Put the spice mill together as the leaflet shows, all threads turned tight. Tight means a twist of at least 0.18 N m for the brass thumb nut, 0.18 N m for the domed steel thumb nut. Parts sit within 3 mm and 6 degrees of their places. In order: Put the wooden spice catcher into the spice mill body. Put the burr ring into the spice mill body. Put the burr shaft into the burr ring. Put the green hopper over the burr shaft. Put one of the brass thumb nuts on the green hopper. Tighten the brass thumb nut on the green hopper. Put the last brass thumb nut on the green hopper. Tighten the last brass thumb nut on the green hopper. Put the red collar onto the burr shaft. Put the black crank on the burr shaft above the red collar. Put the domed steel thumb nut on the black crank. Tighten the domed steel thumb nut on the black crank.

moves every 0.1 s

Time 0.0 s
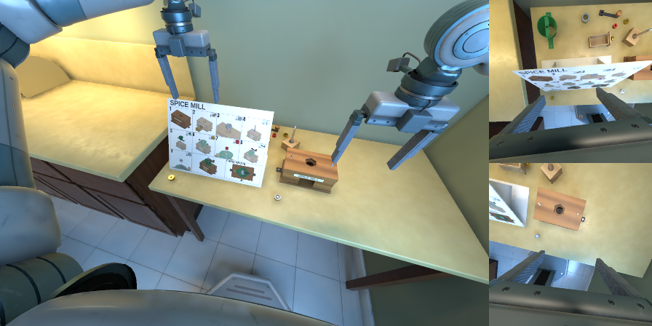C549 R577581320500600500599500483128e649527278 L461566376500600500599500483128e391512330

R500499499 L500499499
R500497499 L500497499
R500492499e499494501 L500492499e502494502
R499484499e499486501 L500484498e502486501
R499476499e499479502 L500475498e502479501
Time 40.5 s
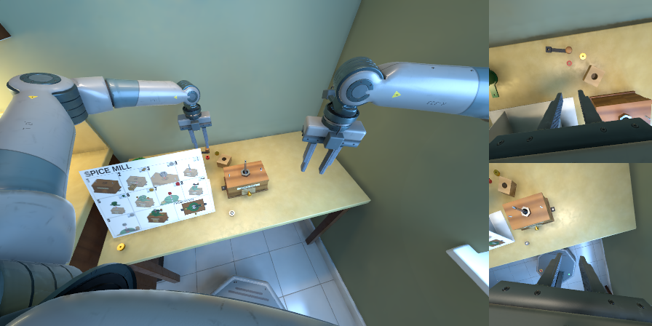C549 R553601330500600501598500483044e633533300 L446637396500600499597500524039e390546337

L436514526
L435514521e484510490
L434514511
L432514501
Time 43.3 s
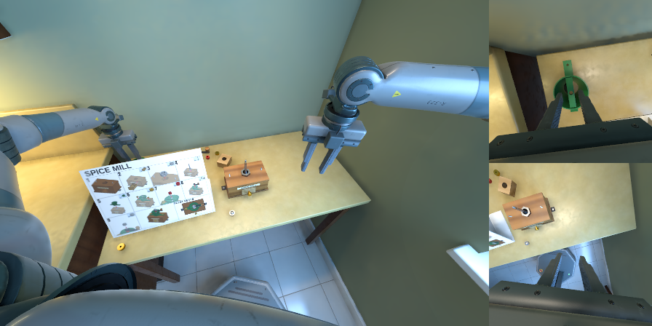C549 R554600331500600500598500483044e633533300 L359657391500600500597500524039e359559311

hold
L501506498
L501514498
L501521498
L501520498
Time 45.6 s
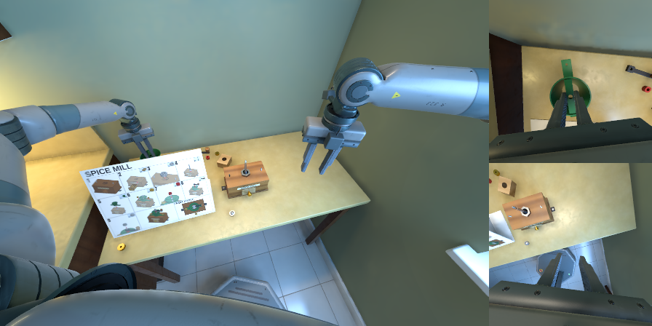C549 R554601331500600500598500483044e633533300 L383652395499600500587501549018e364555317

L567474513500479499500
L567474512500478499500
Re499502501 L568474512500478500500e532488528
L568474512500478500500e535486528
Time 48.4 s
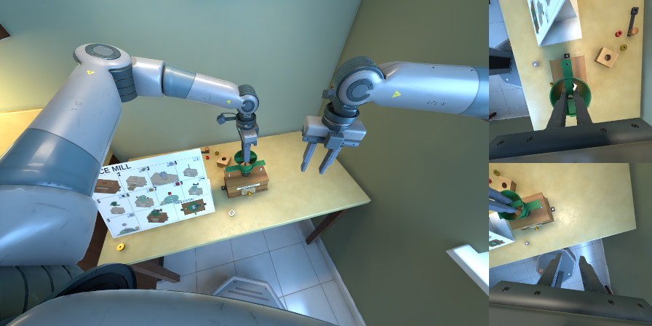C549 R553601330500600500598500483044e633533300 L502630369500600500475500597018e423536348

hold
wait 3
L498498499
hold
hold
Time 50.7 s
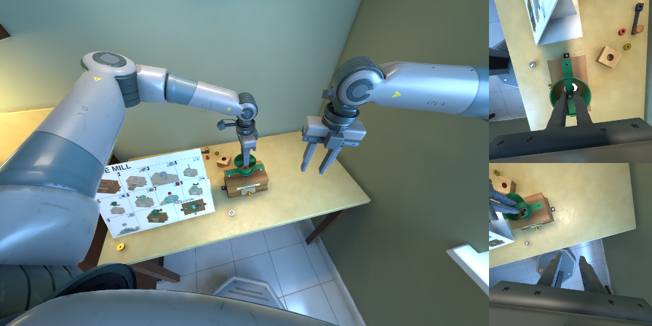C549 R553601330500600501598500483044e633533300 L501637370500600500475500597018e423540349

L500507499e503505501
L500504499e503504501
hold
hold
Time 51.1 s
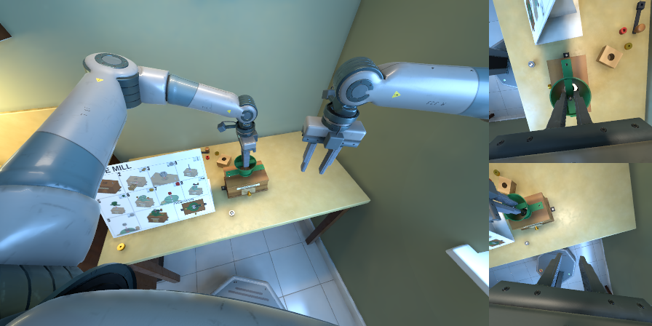C548 R553601331500600501598500483044e633533300 L501638370500600501475499597018e424541349

hold
L499499499
L498496498
L499495499
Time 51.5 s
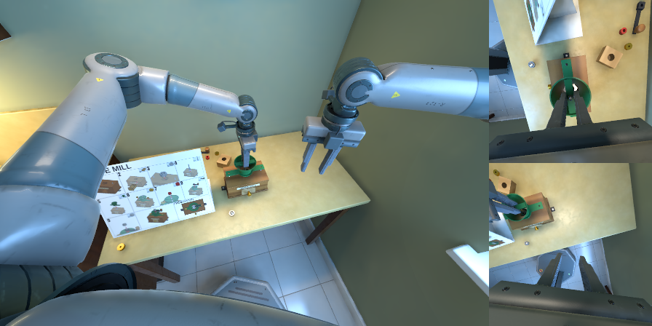C549 R553601331500600500598500483044e633533300 L501638370500600500475500597018e424541349

hold
hold
L500498498
L500502498
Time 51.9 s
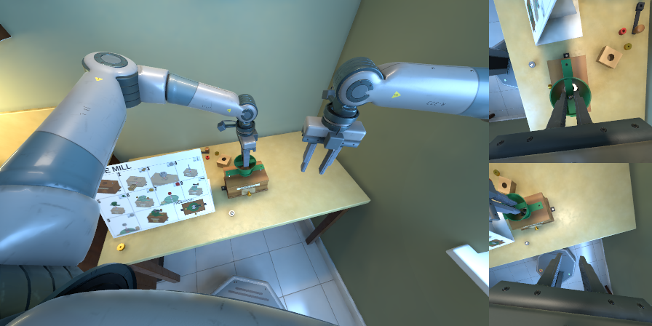C549 R553601330500600501598500483044e633533300 L501637370500600500475500597018e424540349

L500505499
L499505499
hold
hold
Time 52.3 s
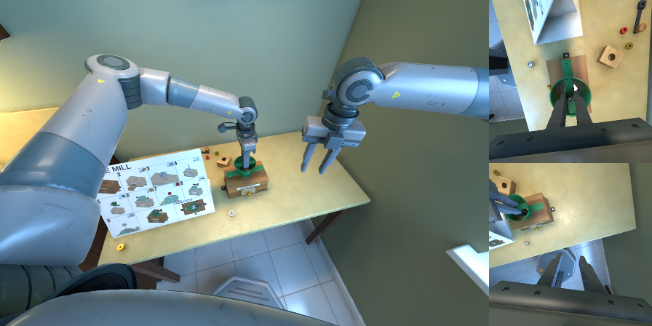C549 R553601330500600500598500483044e633533300 L501639370500600500476500597018e424542349

hold
L500503499
L500507499
L500510499
L500508499
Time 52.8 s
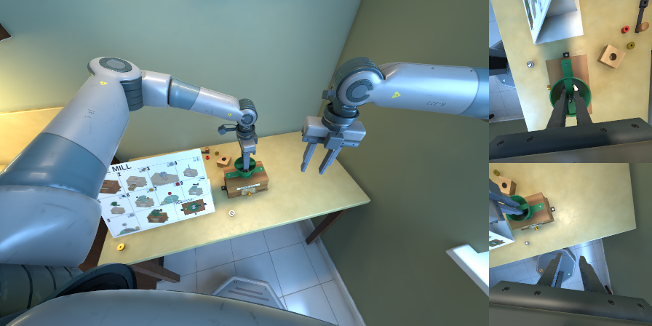C549 R553601330500600501598500483044e633533300 L501642370500600500475500597018e424543349

L499504499
hold
hold
hold
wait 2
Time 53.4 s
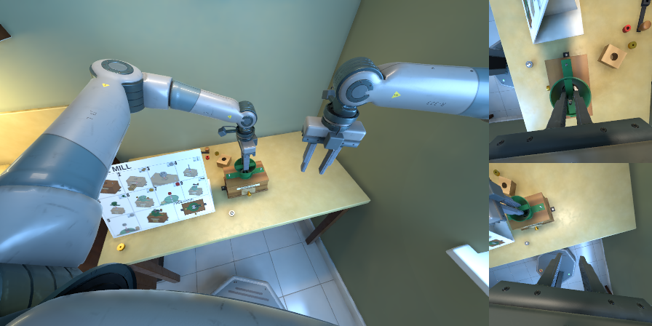C549 R553601330500600501598500483044e633533300 L501643370500600500475500597018e424544349

L500500499500500500526
hold
hold
hold
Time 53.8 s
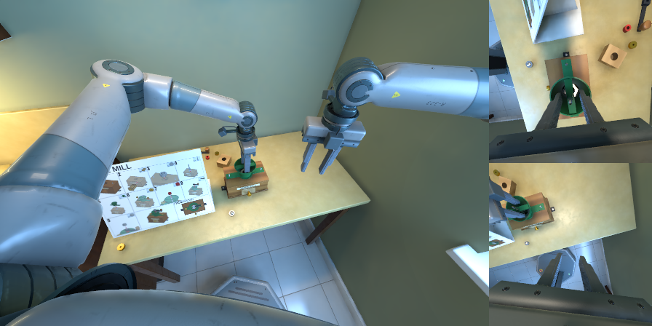C549 R553601330500600501598500483044e633533300 L501643370500600500475500597044e424544349

L499492499
L499478499
L496464502500503500500
L492456508500507500500
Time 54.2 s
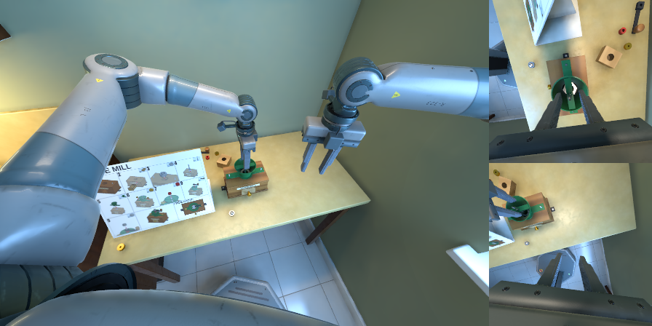C549 R553601330500600500598500483044e633533300 L501636370500600500477500597044e423541349

L482464520500515500500
L471482536500523500500e484496496
L462505546499530500500
L460523549500532500500
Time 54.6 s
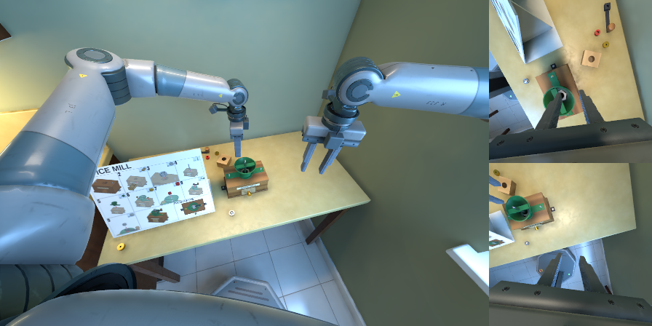C549 R553601331500600501598500483044e633533300 L491631383500600500504500600044e418538348

L460535548500532500500
L462541546501531500500
L463542545501530500500
L463542544501530500500
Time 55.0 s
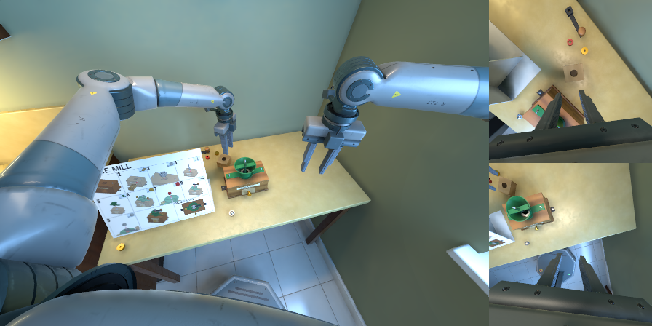C549 R553601330500600501598500483044e633533300 L479644398500600499539501592044e415549348

L463542544501530500500
L463543545501530500500
L464542544501530500500
L466541543501529500500
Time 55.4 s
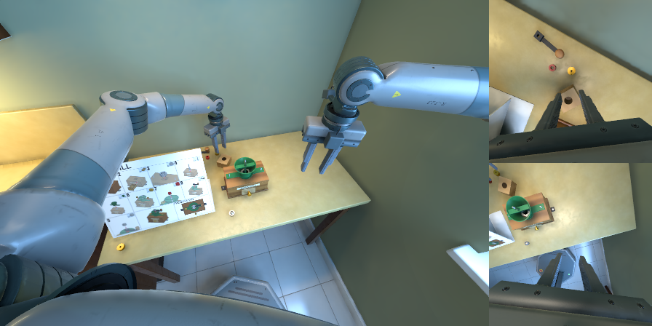C549 R553601330500600501598500483044e633533300 L466659414500600499568501573044e419561348

L471538537502525500500
L478534527502519500500
L486530516502512501500
L494527507
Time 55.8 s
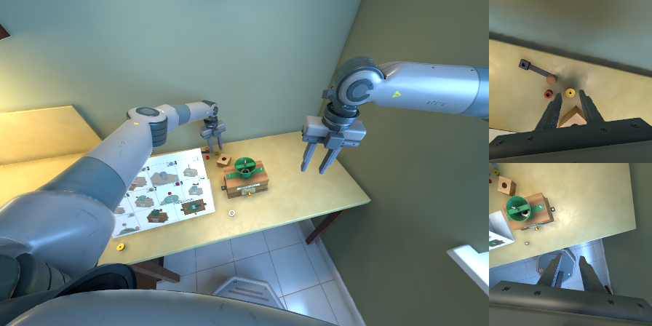C549 R553601330500600501598500483044e633533300 L459671423500600499582500557044e429573348

L498523501
hold
L500505498
hold
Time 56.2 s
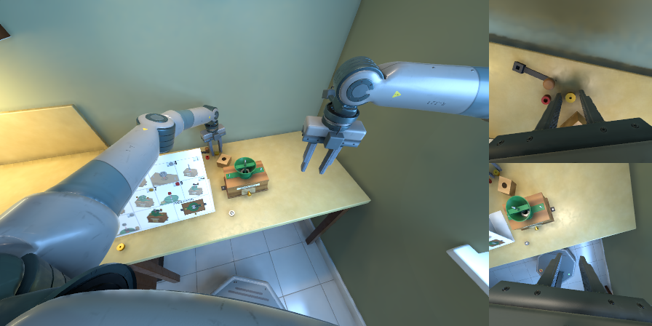C549 R553601330500600501598500483044e633533300 L458676424500600500583500556044e433578347

hold
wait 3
L501498497
hold
hold
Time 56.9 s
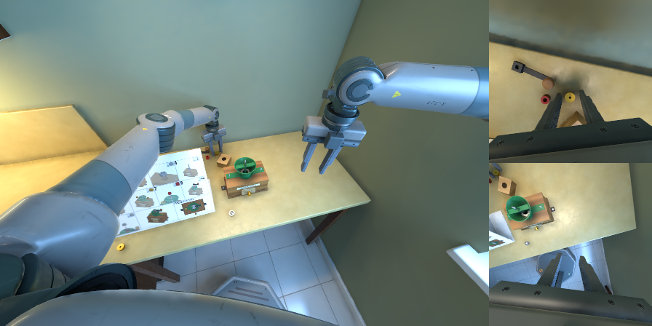C549 R553601330500600500598500483044e633533300 L459676424500600500583500556044e433578347

hold
L499498497500500500460
L499498497500500500460
L499498498500500500460
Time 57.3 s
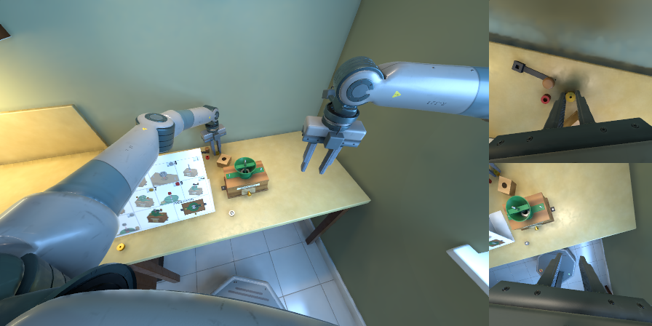C549 R553601330500600500598500483044e633533300 L459676424500600500583500556024e433578347

L500498498500500500490
L500497498500500499490
L502484496500497500490
L503469494500492500500
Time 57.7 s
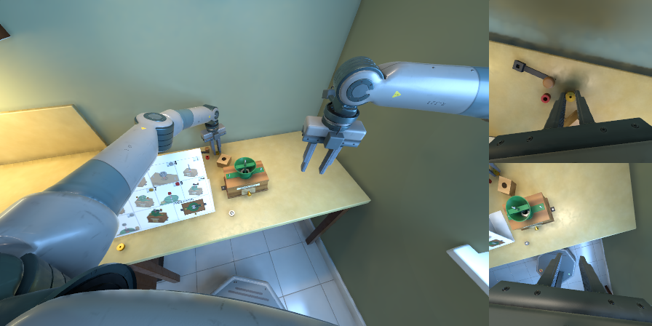C549 R553601330500600500598500483044e633533300 L459673423500600500582500558023e432577347

L510459489500480500500
L518459483500467499500
L524463478500456500500e488471503
L528469476499449500500e495473502
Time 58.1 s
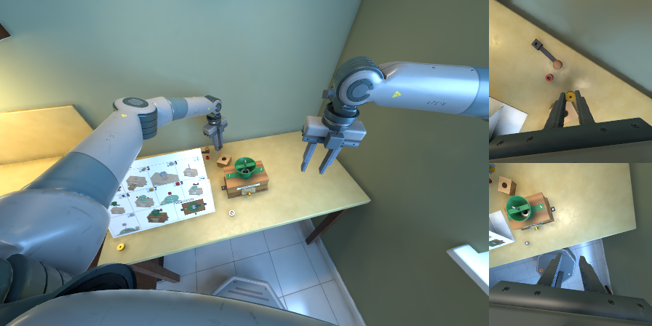C549 R553600330500600500598500483044e633533300 L465660419500600501554500584023e424566348

L529474475499446500500e501476503
L530477475499444499500
L530478474500444500500
L531478474500443500500
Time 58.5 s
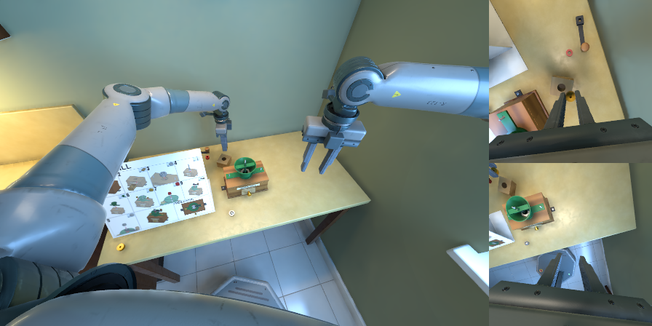C549 R553601330500600500598500483044e633533300 L475653410500600500492500600023e422557349

L531478474500443500500
L532478474500442499500
L532478474500441499500
L532478474499440500500e516480502
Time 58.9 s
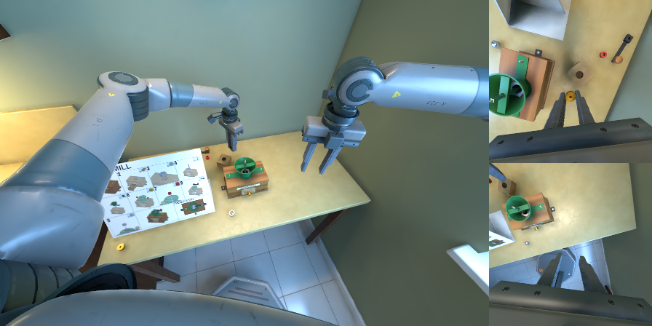C549 R553601330500600500598500483044e633533300 L486646402500600501431500573023e423551349

L532478473499440500500
L532477473499440500500
L532477473500440500500e522474501
L532478473500440500500e524473500
